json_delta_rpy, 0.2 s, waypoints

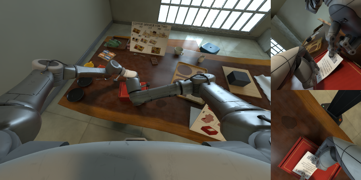R 520 -5 114, 79 0 -62, -62 1 -79, 0, tips 18 45 133, 18 54 135, 7 48 68, -12 47 60. L 601 0 108, 0 -24 -97, -3 97 -24, 0, tips 23 -48 87, 19 -52 135, 7 -47 80, -11 -44 72. Base. Head 0 57. Camera 126 0 754, 54 0 -84, 0 -100 0

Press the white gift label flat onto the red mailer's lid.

{"right": {"position": {"x": 0.0, "y": 0.3, "z": 0.0}, "rotation": {"roll": -0.1, "pitch": 0.0, "yaw": 0.0}, "thumb": {"thumb_x": 4.0, "thumb_y": 31.0, "thumb_z": -16.0}, "index": {"index_x": 5.9, "index_y": -30.0, "index_z": -17.9}, "middle": {"middle_x": 0.0, "middle_y": 0.0, "middle_z": 0.4}, "ring": {"ring_x": 0.0, "ring_y": 0.1, "ring_z": 0.0}}, "left": {"position": {"x": 0.2, "y": -2.7, "z": -14.0}, "rotation": {"roll": -0.1, "pitch": -0.3, "yaw": 0.1}, "thumb": {"thumb_x": 0.5, "thumb_y": 0.0, "thumb_z": 0.1}, "index": {"index_x": 0.0, "index_y": -0.7, "index_z": -0.2}, "middle": {"middle_x": 0.0, "middle_y": -0.2, "middle_z": -0.1}, "ring": {"ring_x": 0.0, "ring_y": 0.0, "ring_z": -0.1}}, "base": {"forward": 0.0, "left": -0.1, "turn_left": 0.0}, "head": {"pan": 0.1, "tilt": -0.1}}
